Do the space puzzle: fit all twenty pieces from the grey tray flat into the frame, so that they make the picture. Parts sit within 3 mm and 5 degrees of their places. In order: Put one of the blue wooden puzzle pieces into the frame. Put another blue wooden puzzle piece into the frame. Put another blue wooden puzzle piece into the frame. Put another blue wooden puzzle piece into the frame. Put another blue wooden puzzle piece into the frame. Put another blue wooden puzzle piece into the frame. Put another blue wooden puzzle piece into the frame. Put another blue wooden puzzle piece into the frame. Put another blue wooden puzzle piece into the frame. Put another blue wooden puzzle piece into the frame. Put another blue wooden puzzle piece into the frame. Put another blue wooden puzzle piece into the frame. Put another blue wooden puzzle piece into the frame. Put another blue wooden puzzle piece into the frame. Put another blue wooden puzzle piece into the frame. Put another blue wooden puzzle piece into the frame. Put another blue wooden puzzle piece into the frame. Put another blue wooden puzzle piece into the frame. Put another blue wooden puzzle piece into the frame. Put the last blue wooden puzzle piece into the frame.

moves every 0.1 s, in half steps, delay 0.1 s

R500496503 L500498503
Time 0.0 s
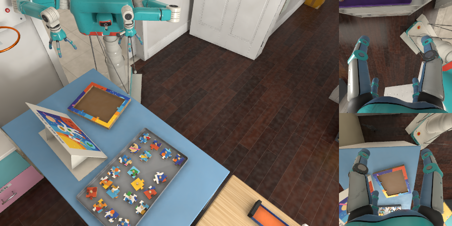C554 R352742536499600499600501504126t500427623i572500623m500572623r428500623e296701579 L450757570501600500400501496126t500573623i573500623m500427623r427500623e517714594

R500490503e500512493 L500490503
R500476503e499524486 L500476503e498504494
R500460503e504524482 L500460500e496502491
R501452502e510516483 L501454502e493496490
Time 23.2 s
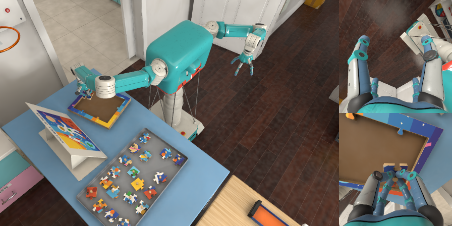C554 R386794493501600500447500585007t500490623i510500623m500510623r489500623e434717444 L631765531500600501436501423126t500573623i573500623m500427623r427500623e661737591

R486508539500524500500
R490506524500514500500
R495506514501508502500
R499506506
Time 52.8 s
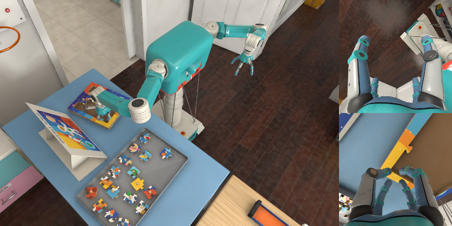C554 R422799449500600500553500585027t500480623i520500623m500520623r480500623e481726413 L631765531500600501436501423126t500573623i573500623m500427623r427500623e661737591

R592500416499434498500
R599498422499432498500
R601498425499432498500
R606500431499432498500
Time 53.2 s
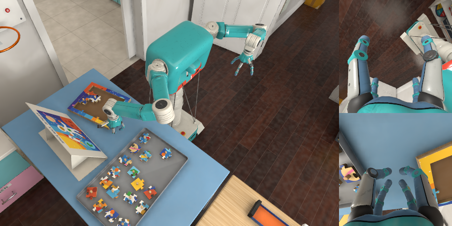C554 R442799430500600500504500600027t500480623i520500623m500520623r480500623e509724413 L631765531500600501436501423126t500573623i573500623m500427623r427500623e661737591

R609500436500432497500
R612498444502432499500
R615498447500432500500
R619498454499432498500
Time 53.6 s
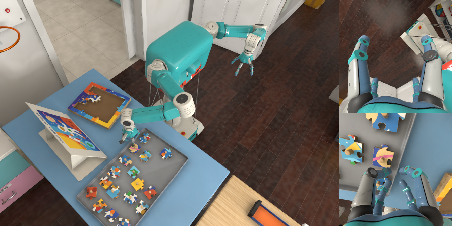C554 R465799415500600501455499589027t500480623i520500623m500520623r480500623e533723423 L631765531500600501436501423126t500573623i573500623m500427623r427500623e661737591

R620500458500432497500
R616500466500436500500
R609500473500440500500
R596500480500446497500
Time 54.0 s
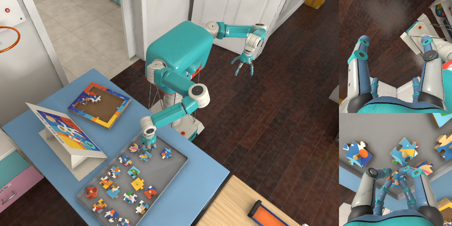C554 R490800406499600500418499557027t500480623i520500623m500520623r480500623e551722438 L631765531500600501436501423126t500573623i573500623m500427623r427500623e661737591

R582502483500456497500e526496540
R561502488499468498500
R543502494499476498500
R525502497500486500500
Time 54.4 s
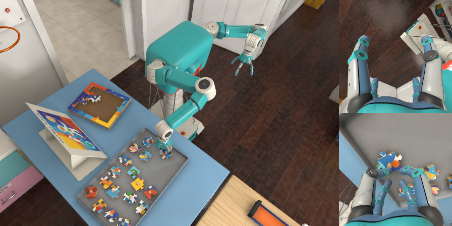C554 R508800402500600500403500526027t500480623i520500623m500520623r480500623e558722448 L631765531500600501436501423126t500573623i573500623m500427623r427500623e661737591

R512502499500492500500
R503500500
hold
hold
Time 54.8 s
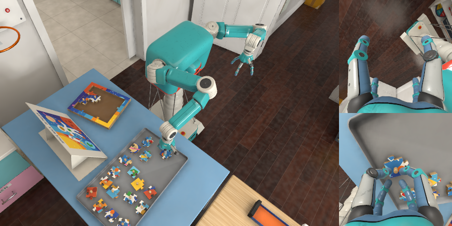C554 R512801401500600500402500518027t500480623i520500623m500520623r480500623e560723450 L631765531500600501436501423126t500573623i573500623m500427623r427500623e661737591

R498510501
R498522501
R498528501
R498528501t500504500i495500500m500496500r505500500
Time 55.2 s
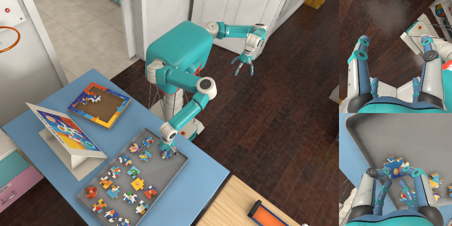C554 R512804401500600500402500519027t500480623i520500623m500520623r480500623e560725449 L631765531500600501436501423126t500573623i573500623m500427623r427500623e661737591

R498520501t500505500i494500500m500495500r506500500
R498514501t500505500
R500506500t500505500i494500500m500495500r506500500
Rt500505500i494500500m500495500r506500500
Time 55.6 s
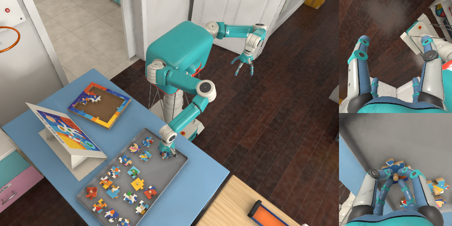C554 R512809401500600500402500519019t500484623i516500624m500516623r484500624e560728448 L631765531500600501436501423126t500573623i573500623m500427623r427500623e661737591

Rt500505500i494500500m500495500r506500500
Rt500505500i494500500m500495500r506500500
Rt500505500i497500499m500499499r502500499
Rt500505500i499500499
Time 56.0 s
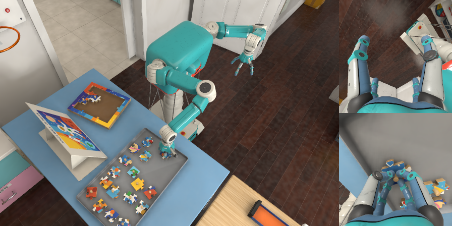C554 R512809401500600500402500519010t500490623i511500624m500513624r488500624e560728448 L631765531500600501436501423126t500573623i573500623m500427623r427500623e661737591

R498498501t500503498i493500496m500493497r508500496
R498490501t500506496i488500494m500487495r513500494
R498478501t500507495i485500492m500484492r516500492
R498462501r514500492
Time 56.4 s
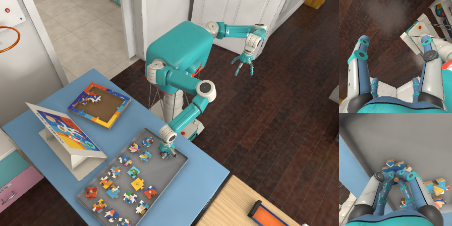C554 R512808401500600500402500519008t500492623i510500624m500513624r489500624e560728448 L631765531500600501436501423126t500573623i573500623m500427623r427500623e661737591

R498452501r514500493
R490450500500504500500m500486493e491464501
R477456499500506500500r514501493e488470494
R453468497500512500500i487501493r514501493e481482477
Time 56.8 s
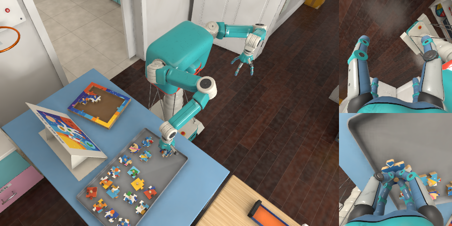C554 R511800401500600500402500520007t500492623i509500624m500512624r490500624e559722450 L631765531500600501436501423126t500573623i573500623m500427623r427500623e661737591

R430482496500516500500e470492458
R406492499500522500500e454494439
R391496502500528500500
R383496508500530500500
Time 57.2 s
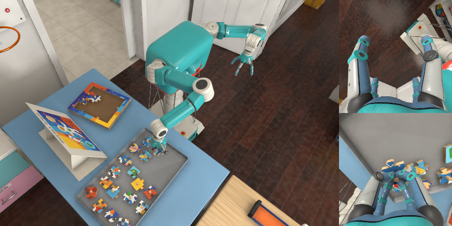C554 R498796401500600500405500531007t500492623i510500624m500513624r490500624e553719441 L631765531500600501436501423126t500573623i573500623m500427623r427500623e661737591

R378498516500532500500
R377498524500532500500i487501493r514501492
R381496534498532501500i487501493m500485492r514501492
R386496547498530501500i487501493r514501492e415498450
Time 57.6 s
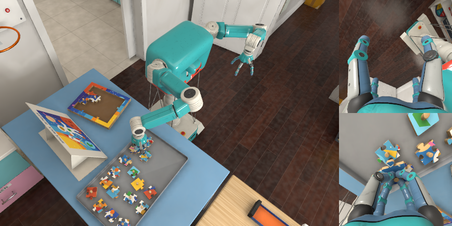C554 R472796404501600501415500552007t500492623i510500624m500513624r490500624e537720426 L631765531500600501436501423126t500573623i573500623m500427623r427500623e661737591

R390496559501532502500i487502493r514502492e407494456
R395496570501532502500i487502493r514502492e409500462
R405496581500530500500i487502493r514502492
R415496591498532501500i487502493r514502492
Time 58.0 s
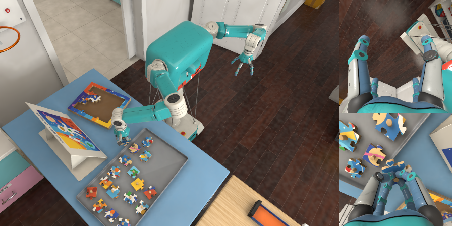C554 R449796416500600501429500571007t500492623i510500624m500513624r490500624e518720417 L631765531500600501436501423126t500573623i573500623m500427623r427500623e661737591

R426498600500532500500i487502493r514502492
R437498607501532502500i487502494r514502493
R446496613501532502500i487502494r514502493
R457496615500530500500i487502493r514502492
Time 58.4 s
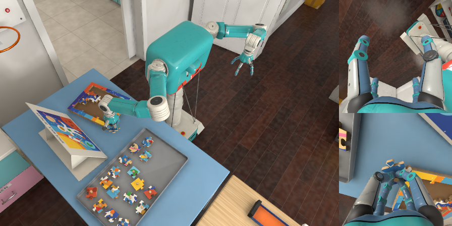C554 R433796438500600500448500586007t500492623i510500624m500513624r490500624e497720413 L631765531500600501436501423126t500573623i573500623m500427623r427500623e661737591

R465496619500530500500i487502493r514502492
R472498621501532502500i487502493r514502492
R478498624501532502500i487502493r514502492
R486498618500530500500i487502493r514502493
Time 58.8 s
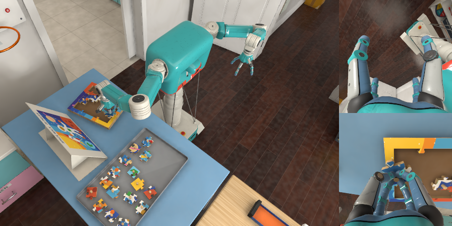C554 R426795463500600500469500595007t500492623i509500624m500513624r490500624e476720415 L631765531500600501436501423126t500573623i573500623m500427623r427500623e661737591

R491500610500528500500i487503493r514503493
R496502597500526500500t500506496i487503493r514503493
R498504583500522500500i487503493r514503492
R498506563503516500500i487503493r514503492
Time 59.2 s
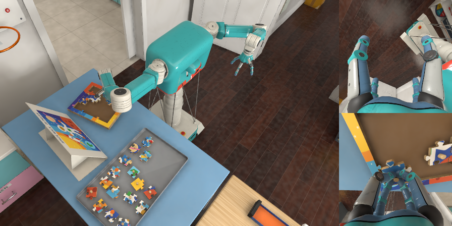C554 R424796487500600500490500600007t500492623i509500624m500513624r490500624e454720425 L631765531500600501436501423126t500573623i573500623m500427623r427500623e661737591

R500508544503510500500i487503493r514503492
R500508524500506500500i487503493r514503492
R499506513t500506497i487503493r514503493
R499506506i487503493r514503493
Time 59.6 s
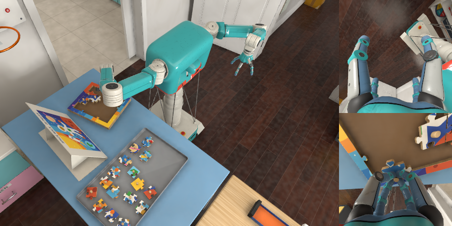C554 R424798497500600500499500600007t500492622i509500624m500513624r490500624e444720432 L631765531500600501436501423126t500573623i573500623m500427623r427500623e661737591

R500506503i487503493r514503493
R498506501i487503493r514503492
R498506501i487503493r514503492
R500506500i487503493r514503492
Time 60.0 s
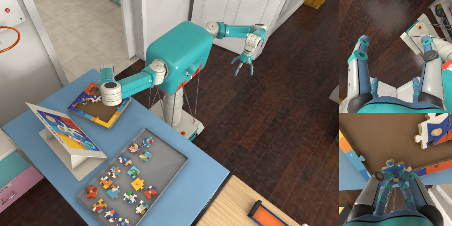C554 R424800498500600500499500600007t500492623i509500624m500513624r490500624e443720433 L631765531500600501436501423126t500573623i573500623m500427623r427500623e661737591

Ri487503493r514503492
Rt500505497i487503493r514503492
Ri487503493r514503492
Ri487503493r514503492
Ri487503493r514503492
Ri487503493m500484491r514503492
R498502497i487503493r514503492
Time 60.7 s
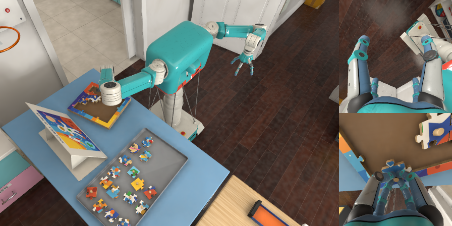C554 R424801498500600500499500600007t500492623i509500624m500513624r490500624e443720433 L631765531500600501436501423126t500573623i573500623m500427623r427500623e661737591

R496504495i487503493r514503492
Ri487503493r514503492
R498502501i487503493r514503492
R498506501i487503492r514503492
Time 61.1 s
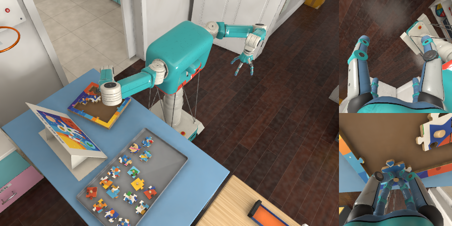C554 R424802497500600500499500600007t500492623i509500624m500512624r490500624e443720433 L631765531500600501436501423126t500573623i573500623m500427623r427500623e661737591

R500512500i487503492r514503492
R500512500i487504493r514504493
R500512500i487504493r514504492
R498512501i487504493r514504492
